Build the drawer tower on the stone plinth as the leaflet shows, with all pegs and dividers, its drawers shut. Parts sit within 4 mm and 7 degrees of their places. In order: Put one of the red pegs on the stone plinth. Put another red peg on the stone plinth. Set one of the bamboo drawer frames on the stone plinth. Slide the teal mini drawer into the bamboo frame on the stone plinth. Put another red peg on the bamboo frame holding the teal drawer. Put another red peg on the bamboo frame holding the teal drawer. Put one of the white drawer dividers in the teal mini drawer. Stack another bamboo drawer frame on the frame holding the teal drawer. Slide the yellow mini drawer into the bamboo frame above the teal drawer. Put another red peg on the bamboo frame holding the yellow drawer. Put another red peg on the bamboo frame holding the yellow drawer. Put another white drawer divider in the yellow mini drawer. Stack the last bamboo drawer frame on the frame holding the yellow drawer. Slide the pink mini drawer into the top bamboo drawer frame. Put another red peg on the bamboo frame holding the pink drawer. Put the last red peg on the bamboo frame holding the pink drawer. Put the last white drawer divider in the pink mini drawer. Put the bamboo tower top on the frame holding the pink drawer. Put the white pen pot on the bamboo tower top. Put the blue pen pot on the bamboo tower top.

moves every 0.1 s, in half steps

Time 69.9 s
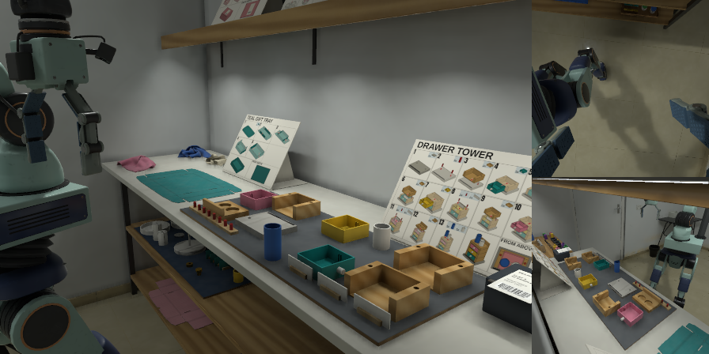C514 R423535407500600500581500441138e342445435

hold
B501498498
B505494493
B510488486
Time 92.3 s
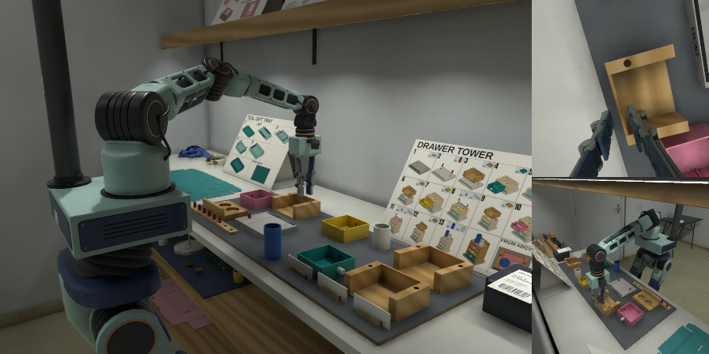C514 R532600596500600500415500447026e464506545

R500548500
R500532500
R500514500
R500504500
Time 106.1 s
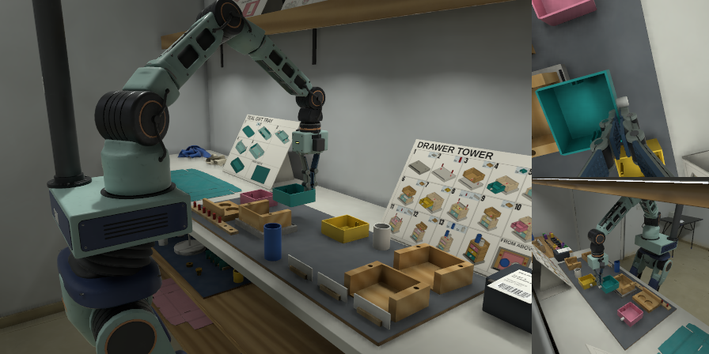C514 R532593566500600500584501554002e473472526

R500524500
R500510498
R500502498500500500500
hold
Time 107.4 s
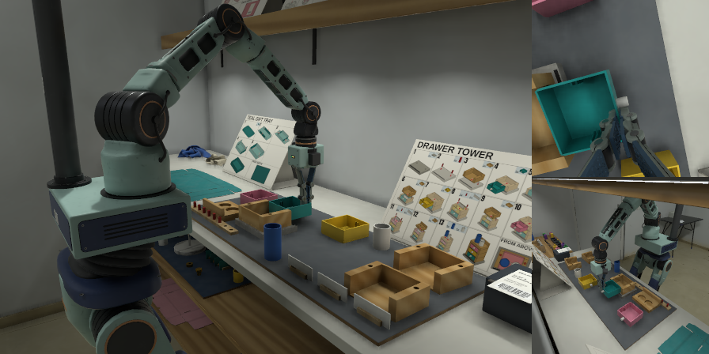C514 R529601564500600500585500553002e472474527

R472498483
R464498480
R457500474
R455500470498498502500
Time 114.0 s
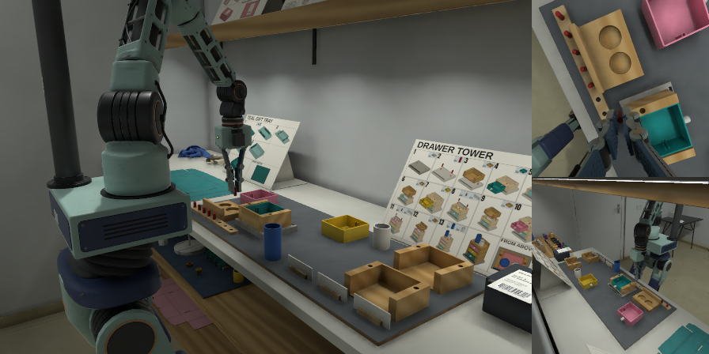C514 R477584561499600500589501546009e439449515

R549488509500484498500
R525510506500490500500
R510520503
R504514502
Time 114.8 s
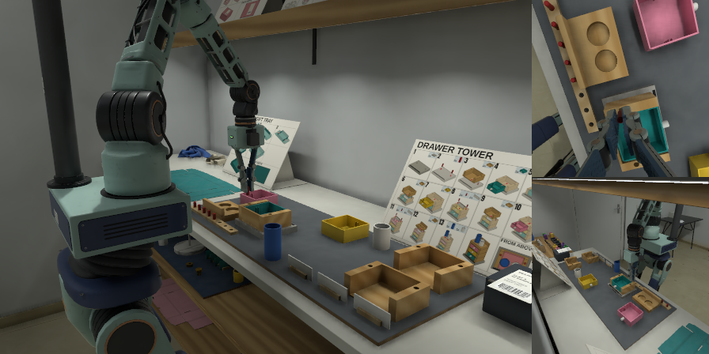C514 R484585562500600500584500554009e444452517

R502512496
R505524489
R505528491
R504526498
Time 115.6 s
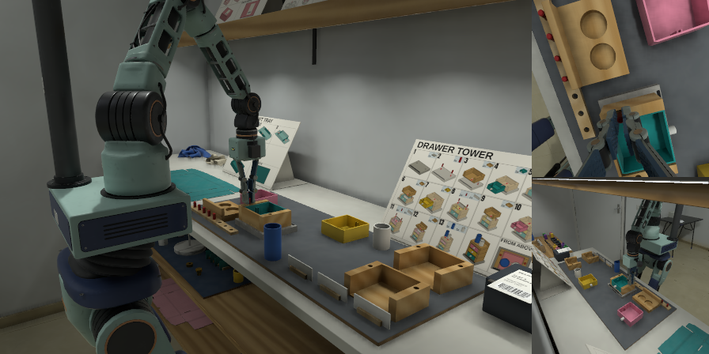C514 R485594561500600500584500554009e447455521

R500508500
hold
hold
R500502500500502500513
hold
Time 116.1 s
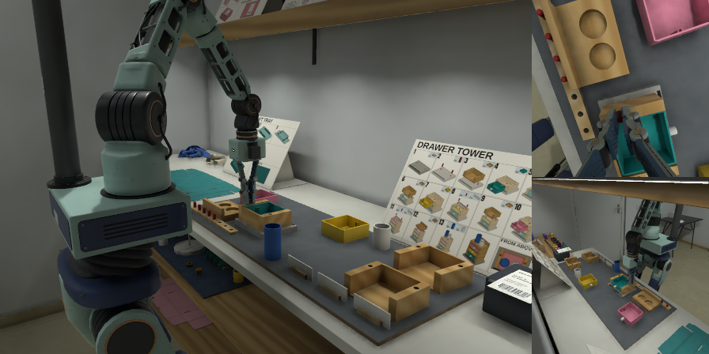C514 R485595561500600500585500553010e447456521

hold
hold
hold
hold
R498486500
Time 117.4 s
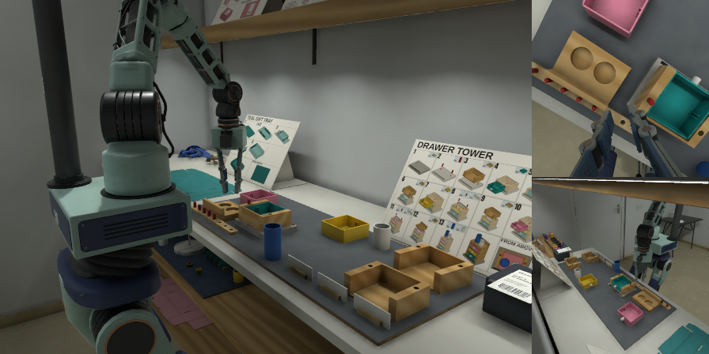C514 R472586563500600500599500483025e428453519

R445514510500592502500
R449524509500586502500e446524518
R455532509500576500500
R470538505500548500500
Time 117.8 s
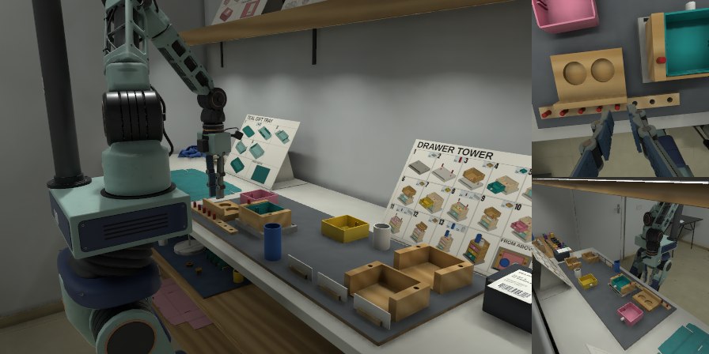C514 R459591565500600500561500421025e416457522

R488536501500520500500
R498524500
hold
hold
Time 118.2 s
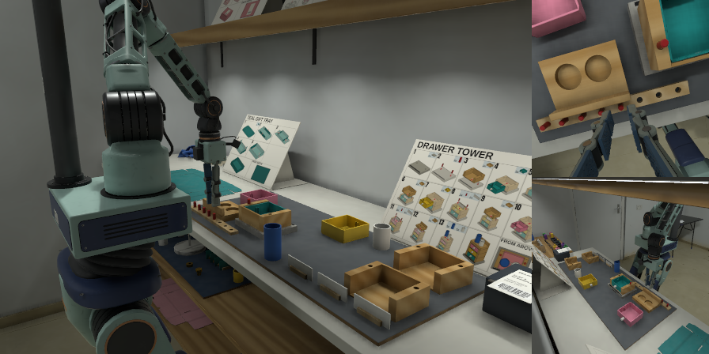C514 R458597566501600500554499416025e415460525

hold
R502512500
R502524500
R502538502
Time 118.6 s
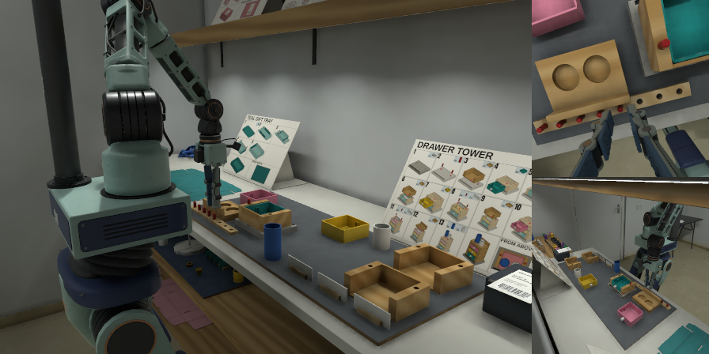C514 R458599565500600499554499416025e416462527

R502544502
R500538500
R500524502
R500512500
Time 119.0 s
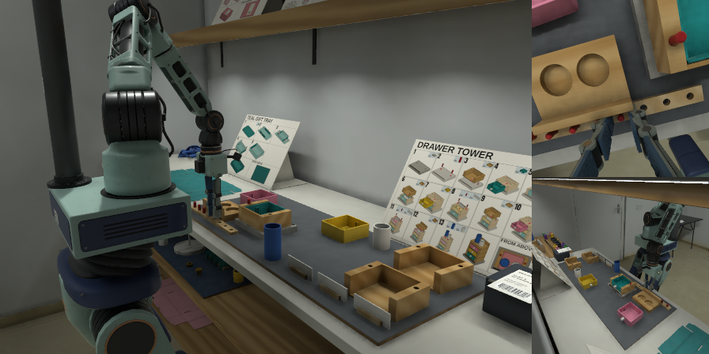C514 R458606566500600499554499416025e418466531

hold
hold
hold
R500500500500500502488
hold
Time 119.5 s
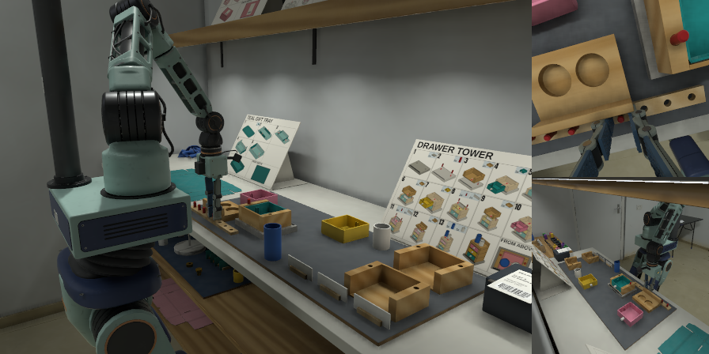C514 R458607565500600500554500416025e419466531

hold
hold
R500500500500500498487
hold
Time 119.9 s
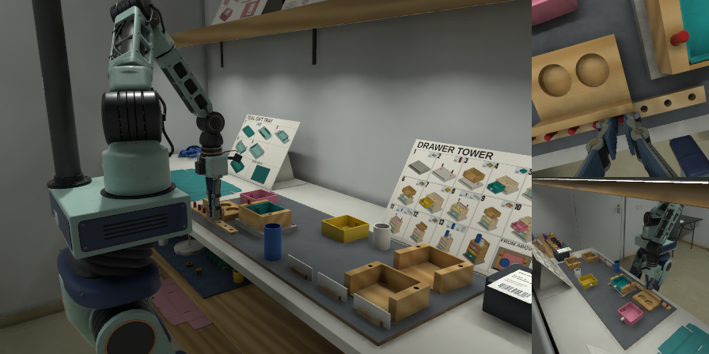C514 R458607566500600500554500416010e419466531

hold
hold
hold
hold
R500484500e493492493
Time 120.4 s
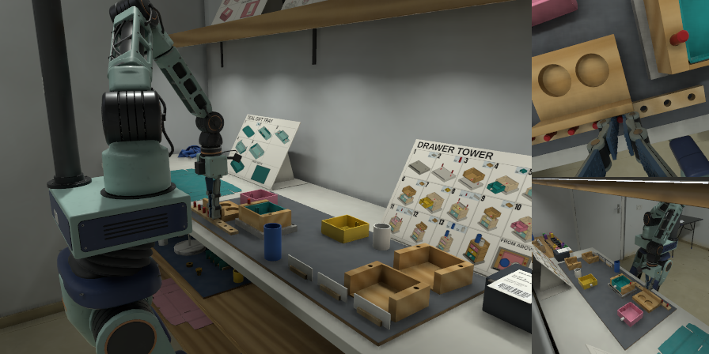C514 R458607565500600500554499416009e419466531

R500466500e488482483
R506442495e489468469
R515428488e494460458
R534424476e506456457
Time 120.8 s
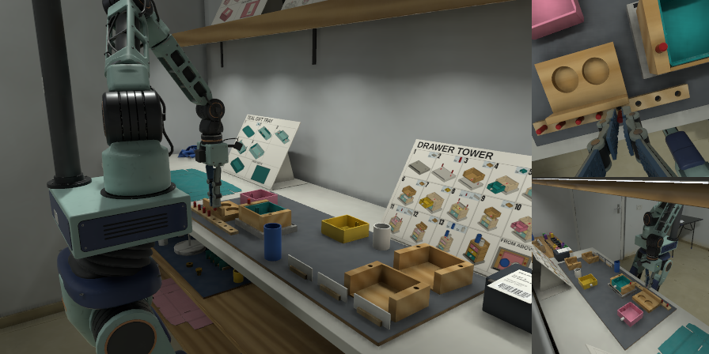C514 R460596565500600500554500416009e417460525

R553432464e518460462
R568446455e531466469
R575462448e538476478
R581476445500502500500e543484488
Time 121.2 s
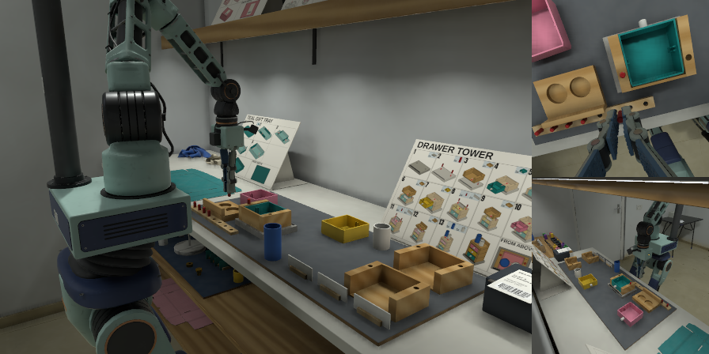C514 R473583556500600500554500416009e423452517

R583486443
R583490445
R583494445
R575500450
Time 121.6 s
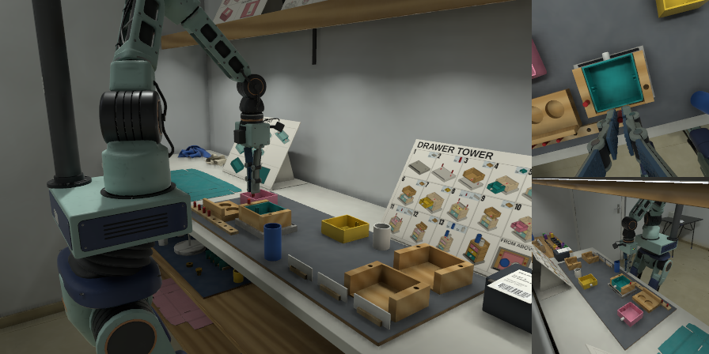C514 R492581543500600501553501415009e435450516

R566504457
R543514471
R521522486
R506522495
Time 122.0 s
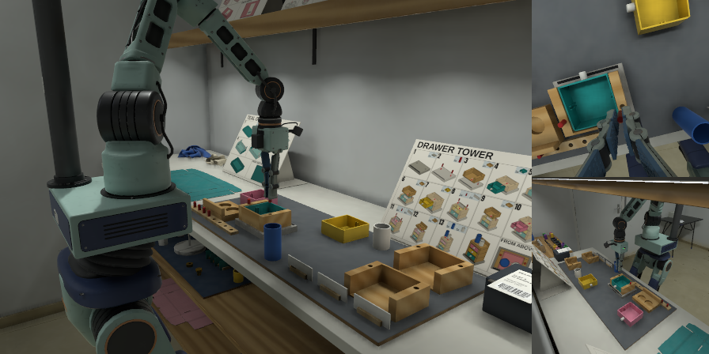C514 R502584537500600500553501415009e443451517

R500514500
R500506500
hold
hold
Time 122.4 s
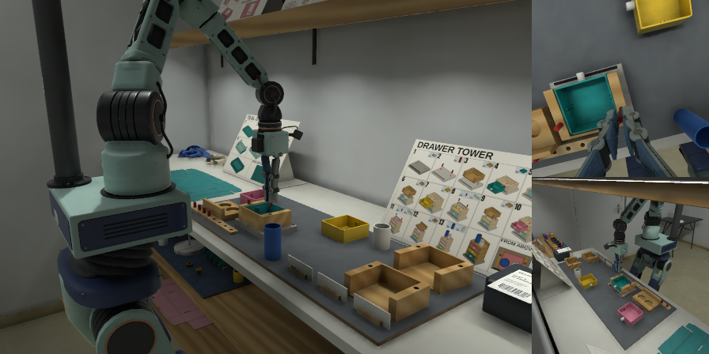C514 R502586537500600500553500415009e443452518

R498512498e499510510
R497524494
R498528496
R500524500
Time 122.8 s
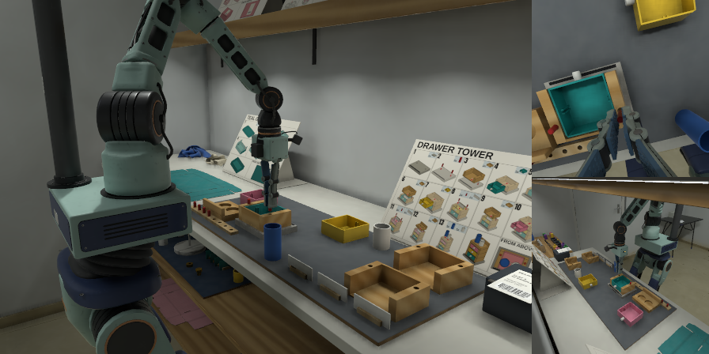C514 R501590536500600500553500415009e444454520

R500522500
R500518500
R500514500
R500512500
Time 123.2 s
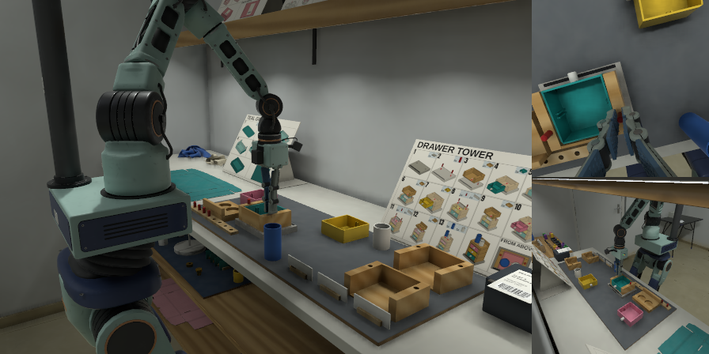C514 R501594536500600500553500415009e447456522

R500508500
hold
hold
R500504500498500500513
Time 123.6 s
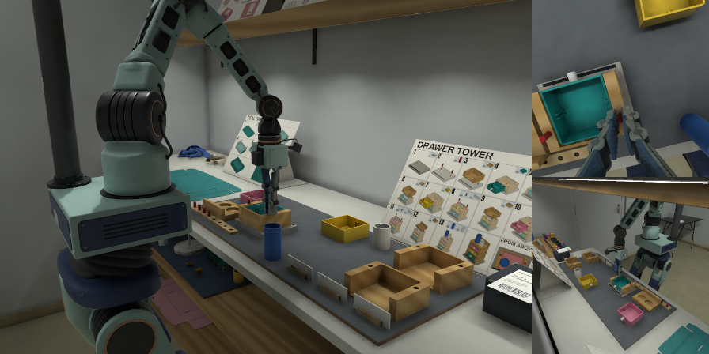C514 R501594536500600500553500415009e447457522

hold
R500504500500500500500
hold
hold
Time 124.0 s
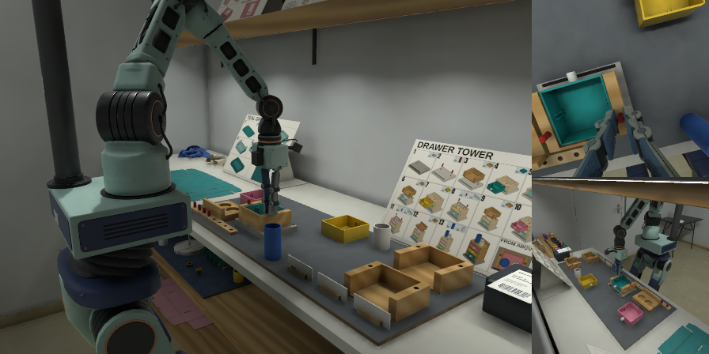C514 R501595536500600500553500415020e447457523

hold
hold
hold
hold
hold
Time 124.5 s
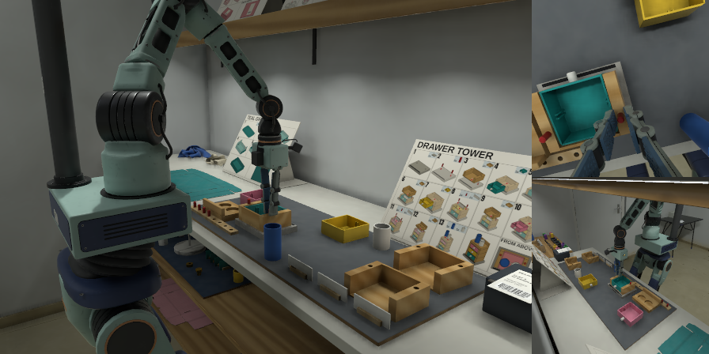C514 R501595536500600500553500415020e447457523

R500486500
R502468498500498500497
R504458483500488500500
R508460465500476500500
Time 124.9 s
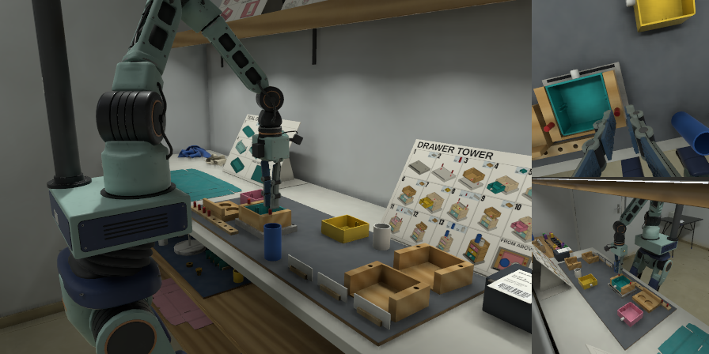C514 R502588533500600500559500419019e445453519

R516472440500458500500
R522482421500440500500
R525490411498432500500e537474448
R527496407498432500500e537480452
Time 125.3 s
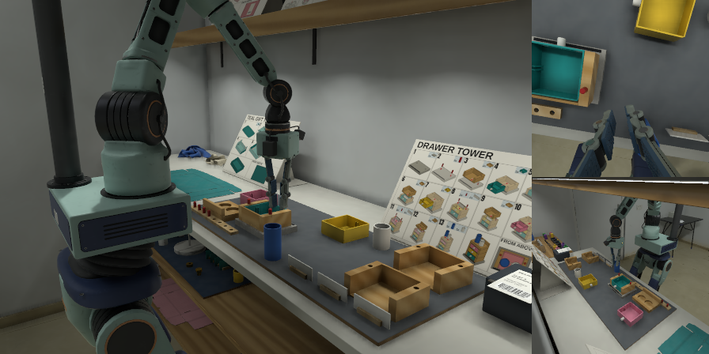C514 R507584516500600500588500452019e451446507

R525498407498430500500e539482448
R527498407498430500500e539486446
R525500409498430500500e537488448
R525502407498430500500e537492448
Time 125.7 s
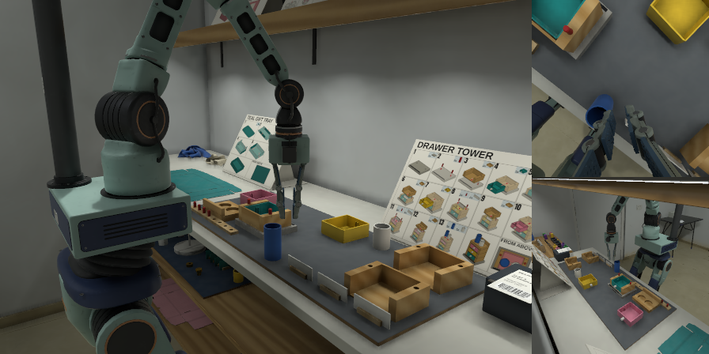C514 R512584496500600500600500504019e460443495

R525510407500430500500e539498454
R525522411500432498500e548506459
R521542426498444498500e559516468
R516556444498458500500e566526477
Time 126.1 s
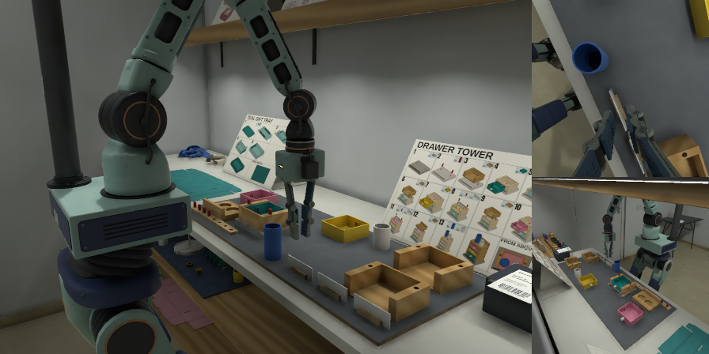C514 R517591478500600500588500547019e471444485

R509554471498478500500
R503542490500492498500
R500522500500498498500
R500506500
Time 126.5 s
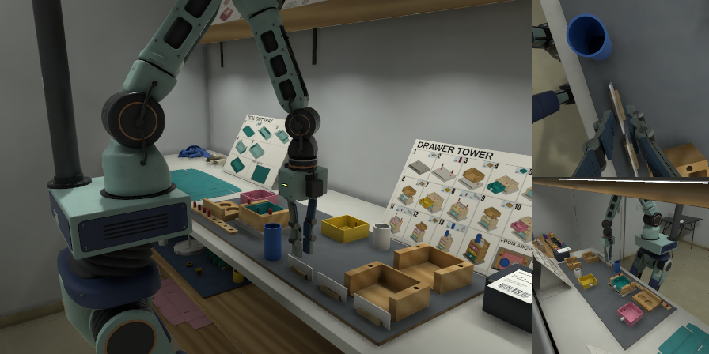C514 R518598476500600500585500553019e481449483

hold
hold
R494510501
R490522501500498500500
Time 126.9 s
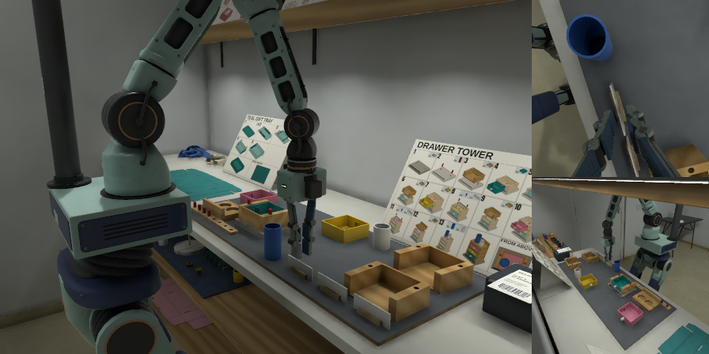C514 R517600476500600500584500554019e481449483

R492530499
R496534498
R498532500
R500522500
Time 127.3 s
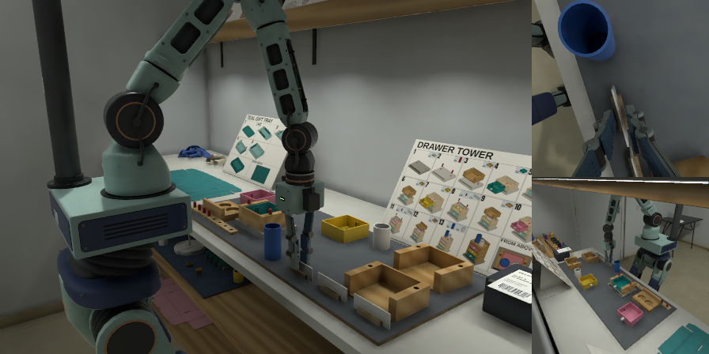C514 R516607476500600500584500554019e487453482

R500512500
hold
hold
hold
R500500500500500500481
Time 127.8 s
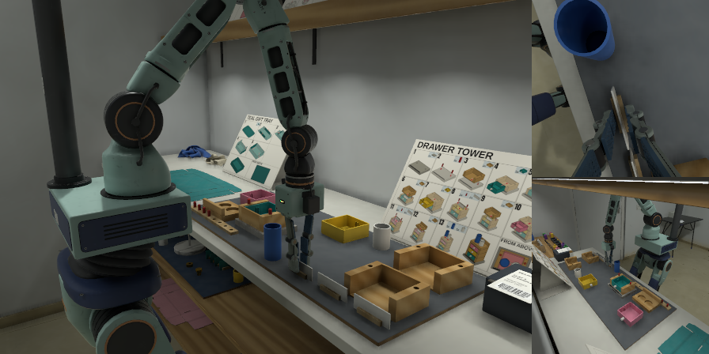C514 R517607476500600500584500554019e488454482

hold
hold
hold
hold
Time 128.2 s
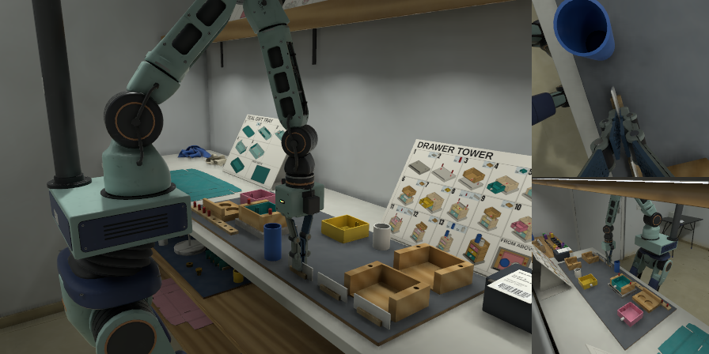C514 R517608476500600500584500554002e488454482

hold
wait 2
R500482500
R500460500
R498436504
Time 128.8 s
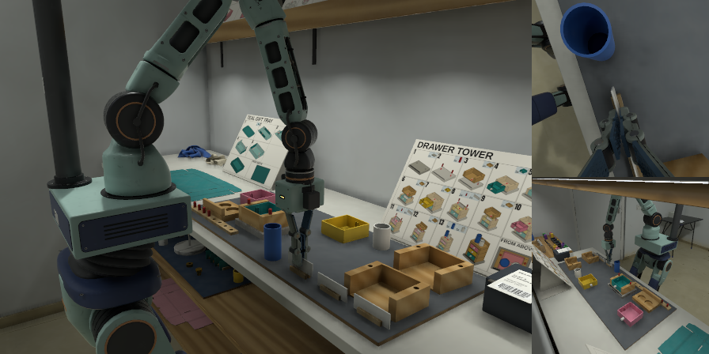C514 R517603476500600500584499554002e485451482

R495418511
R491410529e409454517
R487412548
R483432570
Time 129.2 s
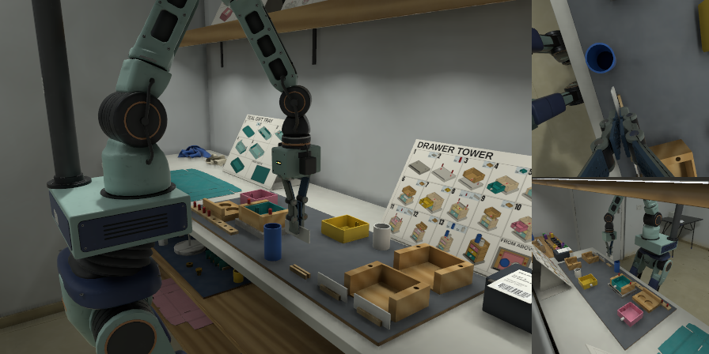C514 R515585482501600500584499554002e466441484

R481450588
R478474601
R475490605
R475500605
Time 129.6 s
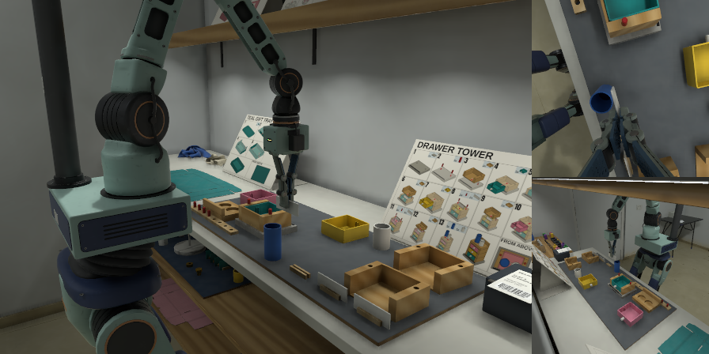C514 R510578502500600499584500554002e456439488

R475504605502502500500e487512546
R475506605e487514550
R475508605e489516547
R475508605e489520547
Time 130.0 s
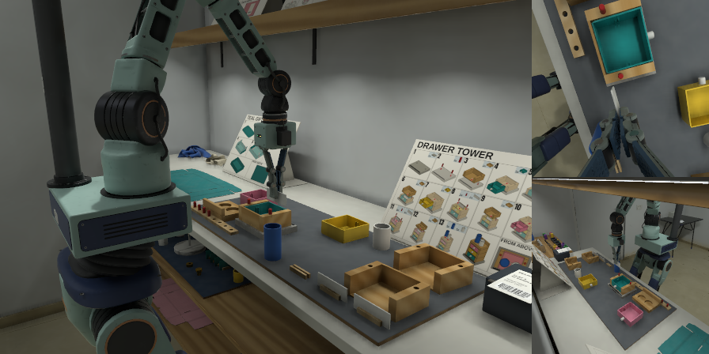C514 R504579526500600499585500553002e453442499

R476510601e489522547
R478512597e491526547
R479516587e495526545
R484522560e500522536
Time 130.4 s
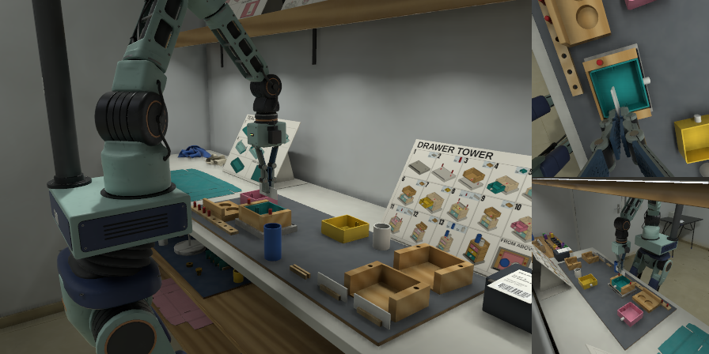C514 R499582547500600499585500553002e451448510

R493528533e505520528
R499524512
R500514504
R500506500
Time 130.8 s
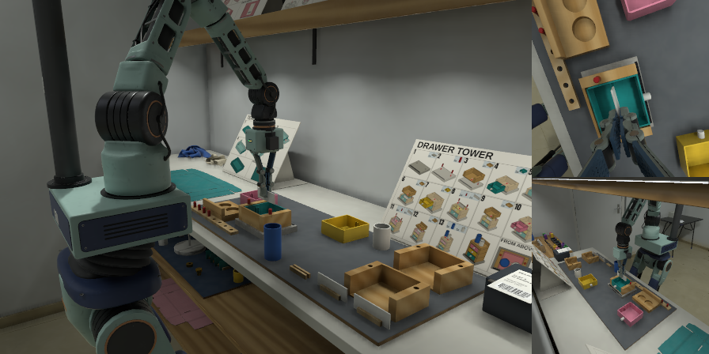C514 R498587551500600500585500553002e452451514

hold
hold
hold
R498516500
